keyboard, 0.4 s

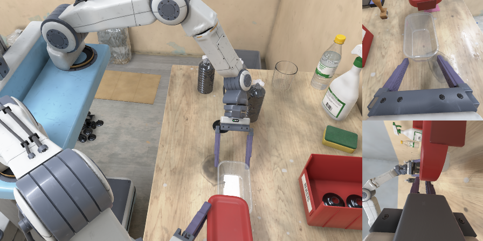R 58 657 295, 50 23 83, -7 97 -23, 15. L 150 729 471, -7 67 -74, -100 0 9, 77. Camera 767, 0 75 66, 100 0 0

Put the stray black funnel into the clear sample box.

R> s4 j1 x15 L> a7 r21 w53 i2 q10 x22
